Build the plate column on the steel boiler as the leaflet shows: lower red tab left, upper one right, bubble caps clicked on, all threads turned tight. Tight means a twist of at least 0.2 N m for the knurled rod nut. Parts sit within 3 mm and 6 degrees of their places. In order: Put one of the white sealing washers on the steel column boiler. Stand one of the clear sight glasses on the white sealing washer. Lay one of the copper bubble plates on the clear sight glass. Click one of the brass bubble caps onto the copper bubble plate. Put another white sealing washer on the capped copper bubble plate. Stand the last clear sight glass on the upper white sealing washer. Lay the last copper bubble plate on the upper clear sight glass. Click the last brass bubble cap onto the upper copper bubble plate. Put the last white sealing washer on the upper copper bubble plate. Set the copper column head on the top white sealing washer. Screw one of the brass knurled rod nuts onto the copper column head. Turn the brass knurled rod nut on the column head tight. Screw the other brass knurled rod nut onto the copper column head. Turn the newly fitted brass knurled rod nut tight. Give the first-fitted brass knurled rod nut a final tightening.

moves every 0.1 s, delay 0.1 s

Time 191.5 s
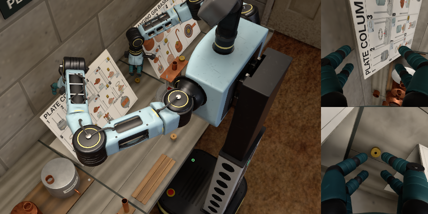C555 R473822527500600500491500400022t518481631i519519631m481519631r481481631e543740546 L415764445468594514577534447079t519548631i519453631m481452631r481548631e456712364

hold
hold
hold
hold
hold
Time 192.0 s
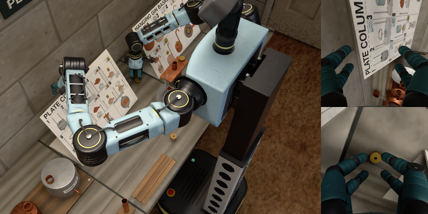C555 R473826527500600500493500400022t518481631i519519631m481519631r481481631e542742545 L415764445468594514577534447079t519548631i519453631m481452631r481548631e456712364

R502509499
R502519498
R502525498500501501500
R501525499
R501517500
R501509500
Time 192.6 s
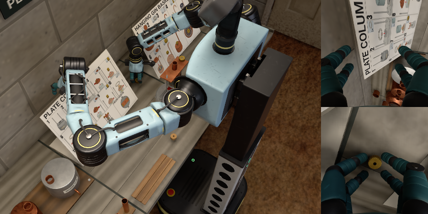C555 R473834526500600500492500400022t518481631i519519631m481519631r481481631e541746541 L415764445468594514577534447079t519548631i519453631m481452631r481548631e456712364

R502503500
Rt500505500i500495500m500494500r500505500
hold
Rt500505500i500495500r500505500
Rt500505500i500494500m500494500r500505500
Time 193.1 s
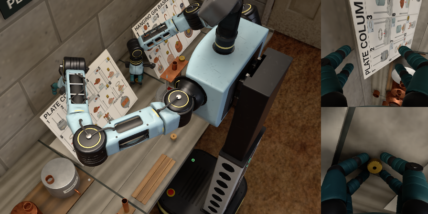C555 R473835526499600500492500400014t518485631i519515631m481515631r481484631e541746541 L415764445468594514577534447079t519548631i519453631m481452631r481548631e456712364

Rt500505500i500495500m500494500r500505500
Rt500505500i500495500m500494500r500505500
Rt500505500i500494500m500494500r500505500
Rt500505500i500494500m500495500r500505500
Rt500505500r500505500
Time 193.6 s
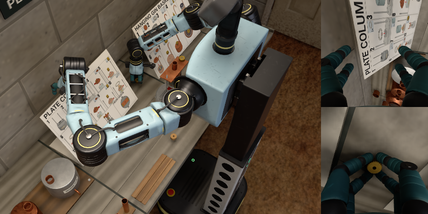C555 R473835526499600500492500400000t518492631i519508631m481508632r481491631e541746541 L415764445468594514577534447079t519548631i519453631m481452631r481548631e456712364

Rt500502499i500497498m500496498r500503499
Rt500505497i500491495m500490495r500508496
Rt500509495i500485492m500485492r500514493
Rt500510495i500484492m500484492r500515492
Rt500510495i500484492m500484491r500516492
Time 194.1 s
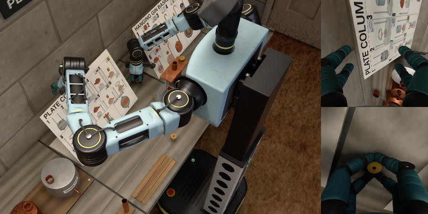C555 R473835527499600500492500400000t518494630i519506631m481505631r481493631e541746541 L415764445468594514577534447079t519548631i519453631m481452631r481548631e456712364

Rm500484492r500515492
R501498500
R501490500e498493503
R501480500
R502465499501500503500
